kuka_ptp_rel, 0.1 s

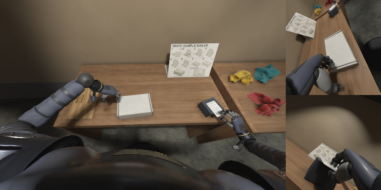R joints 22 58 -88 38 58 86 29, 442 -504 78, 76 41 -50, 45 24 86, 18, tips 15 31 124, 21 64 125, 4 64 125, -13 64 122, -28 66 110. L joints 12 56 -23 117 67 -75 -26, 406 268 155, -11 18 -98, -49 85 21, 62, tips 15 -8 124, 21 -85 125, 4 -86 125, -13 -86 122, -28 -88 109. Torso joints 824. Base. Head 8 57. Camera 119 10 721, 53 8 -84, 14 -99 0

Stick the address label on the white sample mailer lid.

R: GRIP(9.0)
R: SET_thumb({thumb_x 0.1, thumb_y 3.1, thumb_z 0.0})
R: SET_index({index_x 0.0, index_y -2.0, index_z 0.0})
R: SET_middle({middle_x 0.0, middle_y -2.1, middle_z 0.0})
R: SET_ring({ring_x 0.0, ring_y -2.5, ring_z 0.0})
R: SET_little({little_x 0.0, little_y -3.0, little_z 0.0})
L: GRIP(62.6)
